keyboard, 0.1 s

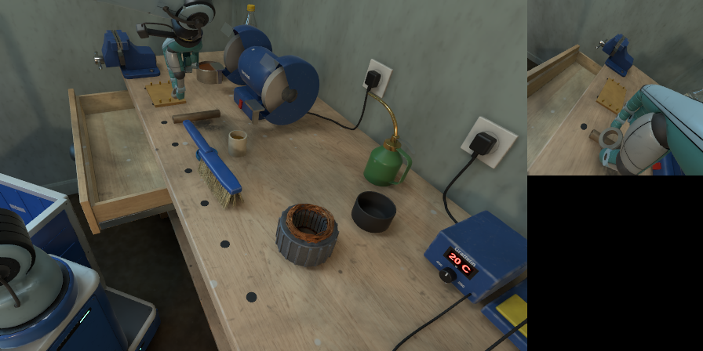R -192 371 772, 0 100 0, -41 0 91, 21, tips 19 29 148, 19 80 149, 8 54 74, -12 51 67, -26 50 60. Camera 1378, 6 64 76, 100 -9 0

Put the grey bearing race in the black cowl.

> d20 r1 s12 e1 x15
